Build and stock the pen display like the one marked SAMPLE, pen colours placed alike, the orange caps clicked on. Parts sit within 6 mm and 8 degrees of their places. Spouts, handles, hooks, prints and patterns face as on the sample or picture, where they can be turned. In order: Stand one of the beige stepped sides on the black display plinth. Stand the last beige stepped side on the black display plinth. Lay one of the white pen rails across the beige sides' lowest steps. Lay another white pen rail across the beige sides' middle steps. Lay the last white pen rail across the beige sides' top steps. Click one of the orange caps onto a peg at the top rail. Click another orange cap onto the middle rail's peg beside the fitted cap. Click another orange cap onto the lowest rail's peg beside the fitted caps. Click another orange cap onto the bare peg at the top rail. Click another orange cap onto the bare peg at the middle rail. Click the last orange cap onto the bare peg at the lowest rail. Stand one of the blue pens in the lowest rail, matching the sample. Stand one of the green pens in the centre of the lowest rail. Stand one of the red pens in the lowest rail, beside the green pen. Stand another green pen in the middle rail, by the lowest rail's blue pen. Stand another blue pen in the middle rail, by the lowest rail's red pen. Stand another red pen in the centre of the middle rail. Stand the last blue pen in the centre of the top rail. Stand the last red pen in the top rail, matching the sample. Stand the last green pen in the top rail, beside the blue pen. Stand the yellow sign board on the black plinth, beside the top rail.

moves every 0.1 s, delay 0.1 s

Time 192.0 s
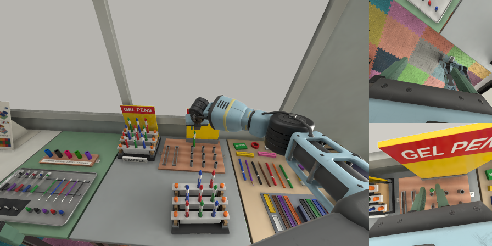C536 R516623405499586551600500503025e570564323 L389608270500600500596500527110e359550200 E484536

R500524501500503500500
R500524501
R500520500500501500500
R500512500
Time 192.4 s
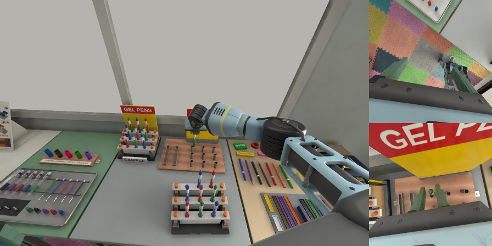C536 R516632405500586551600500499025e567568322 L389608270500600500596500527110e359550200 E484536

R500506500
hold
hold
R499500500500500500484
hold
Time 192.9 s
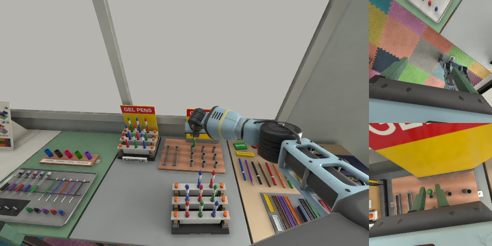C536 R516636405501586551600500498025e566570322 L389608270500600500596500527110e359550200 E484536

hold
hold
hold
R501499500500500500497
hold
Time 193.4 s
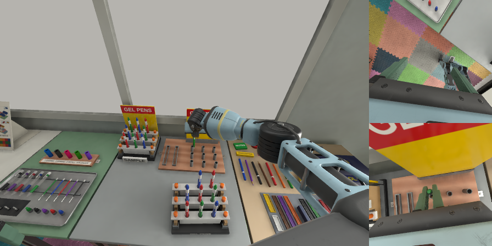C536 R516636405501586551600500498011e566570322 L389608270500600500596500527110e359550200 E484536

R500500500
hold
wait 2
R500493500
R500484500
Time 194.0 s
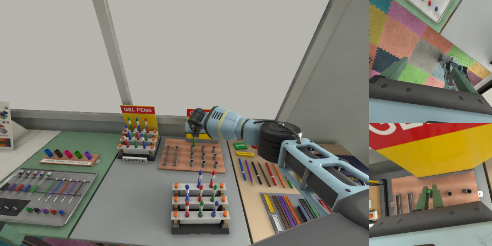C536 R515635405501586551600500498011e567570322 L389608270500600500596500527110e359550200 E484536

R500474500
R500469497
R499471488
R496479476
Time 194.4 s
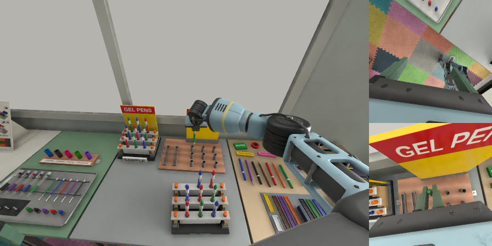C536 R515622403500586551600500498011e571563323 L389608270500600500596500527110e359550200 E484536

R495486463
R493490454499500500500
R492492449
R492494448499499500500
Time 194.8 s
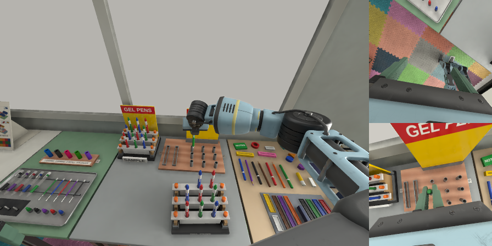C536 R513617387500586551600500499011e579561322 L389608270500600500596500527110e359550200 E484536

R492495448
R491495448498500499500
R491494448
R491494448
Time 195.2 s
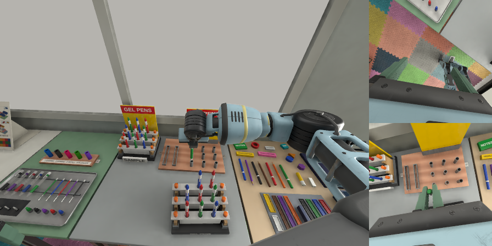C536 R508614361500587550600500499011e584560321 L389608270500600500596500527110e359550200 E484536

R491495448499500500500
R491495449
R492495454
R493496461499500500500
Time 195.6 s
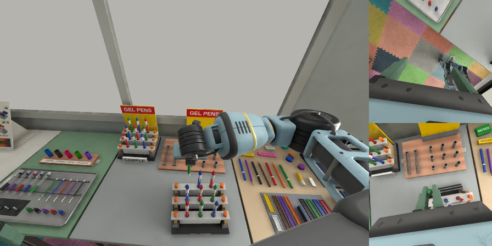C536 R505612341500587550600500500011e582560322 L389608270500600500596500527110e359550200 E484536

R495498473
R498499485
R499500493
R499500498499500500500
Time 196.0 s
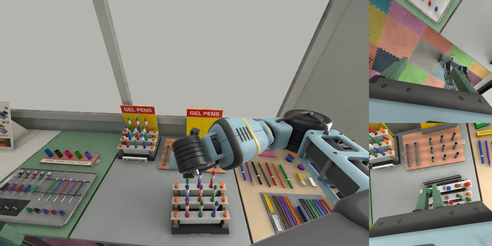C536 R504611331500587549600500500011e578561322 L389608270500600500596500527110e359550200 E484536

hold
hold
hold
R499506500
R499512499501500500500
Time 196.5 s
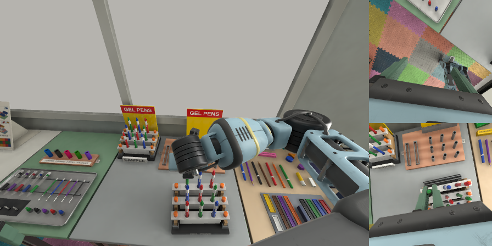C536 R503611331500587549600500500011e578561322 L389608270500600500596500527110e359550200 E484536

R499515499
R500515500
R500516500
R500515500
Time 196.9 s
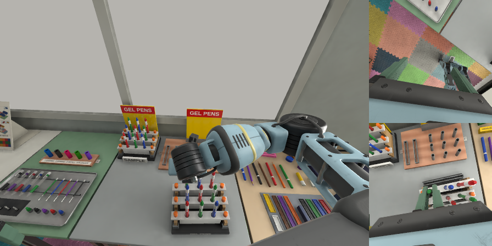C536 R503617331500587549600500499011e578565322 L389608270500600500596500527110e359550200 E484536

R500513500
R500510500
hold
R500501500
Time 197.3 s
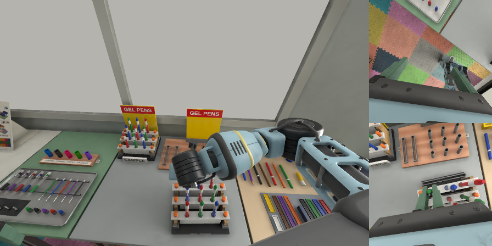C536 R503623331500587549600500500011e578567322 L389608270500600500596500527110e359550200 E484536

hold
hold
R500500500500500500511
hold
hold
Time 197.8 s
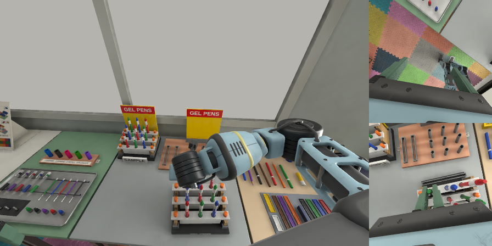C536 R503623331500587549600500500022e578567322 L389608270500600500596500527110e359550200 E484536

hold
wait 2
R500494500
R500488500
R500482499498500500500
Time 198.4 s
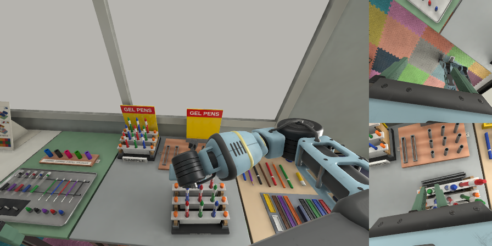C536 R503621331500587549600500500022e578566322 L389608270500600500596500527110e359550200 E484536

R500480499494500500500
R500480498490501500500
R500483497486501500500
R500483497483500500500
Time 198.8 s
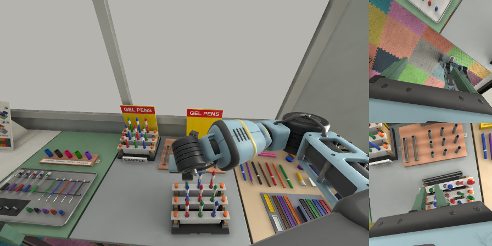C536 R503612330500592539600500499022e579561322 L389608270500600500596500527110e359550200 E484536

R500483496483500500500
R500483496484500500500
R500483496484500500500
R500486497487500500500
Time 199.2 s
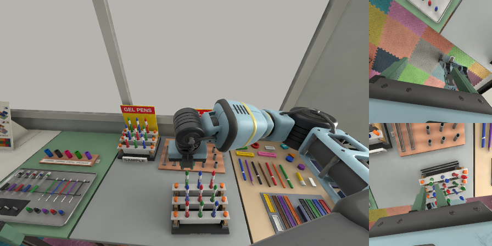C536 R503605328500599514600500499022e580558323 L389608270500600500596500527110e359550200 E484536

R500490498491500500500
R500495498495500500500
R500498499
hold
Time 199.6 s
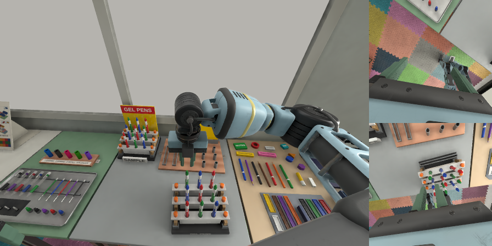C536 R503601327500600502600500499022e579557323 L389608270500600500596500527110e359550200 E484536

hold
B501500504
B505500516
B511501533
B515501549
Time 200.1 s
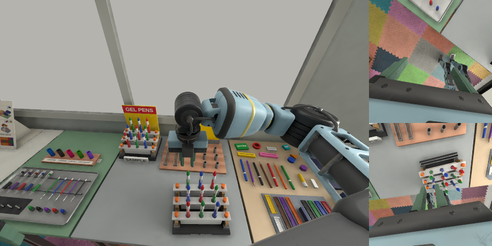C536 R503601327500600503600500499022e577557325 L389607270500600500596500527110e358550198 E484536

B518501559
B520501564
B520502564
B518502559
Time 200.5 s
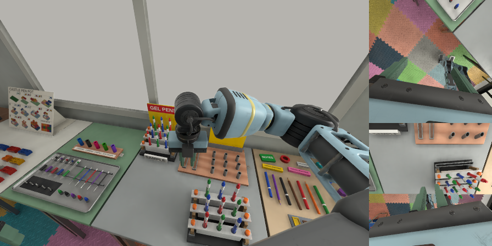C536 R503601327500600502600500499022e576557325 L389608270500600500596500527110e359550197 E484536

B515501548
B510500533
B505500516
hold
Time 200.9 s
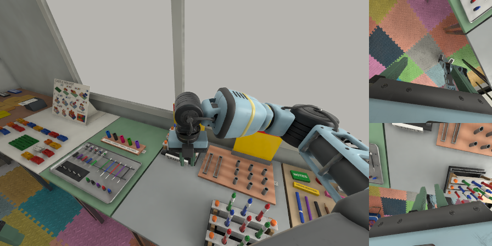C536 R503601327500600502600500499022e579557322 L389608270500600500596500527110e359550199 E484536

hold
hold
hold
R505500504500501500506
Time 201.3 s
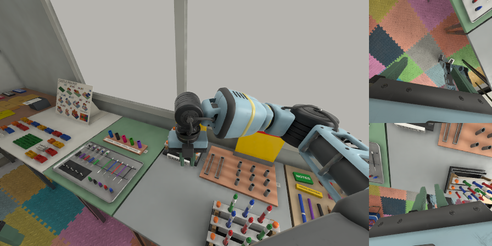C536 R503601327500600503600500499022e579557323 L389608270500600500596500527110e359550200 E484536

R512499509500502500500
R519498513500508501500
R523498516499515501500
R524498518499518501500
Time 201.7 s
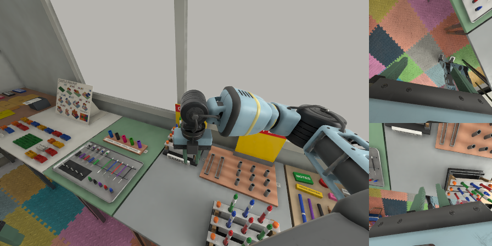C536 R509600332499600502600501490028e586557321 L389608270500600500596500527110e359550200 E484536

R524498519500518501500
R524498518500518501500
R525498518499518501500
R525498518499518501500
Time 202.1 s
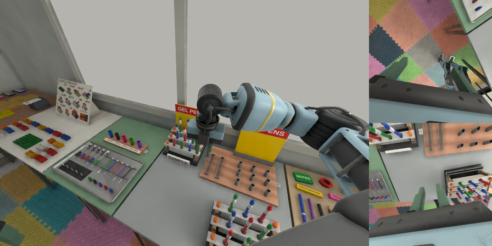C536 R519600339498600502594502466028e593557319 L389608270500600500596500527110e359550200 E484536

R524498518500518501500
R524499518500518501500
R524499518499518501500
R524498518499518501500
